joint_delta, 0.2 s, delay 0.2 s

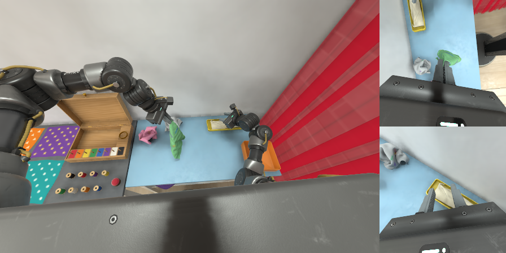R joints 13 -2 28 94 -60 -56 -12, 596 -264 189, 69 30 -66, 61 -74 30, 38. L joints 85 27 -90 111 -64 -4 58, 479 58 343, 3 -42 -91, -91 35 -19, 2. Torso joints 916. Base. Head -5 57. Camera 120 -6 838, 54 -5 -84, -9 -100 0

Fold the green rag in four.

R470511502482397622532500 L527488472485500541360498 B500500500 E501500
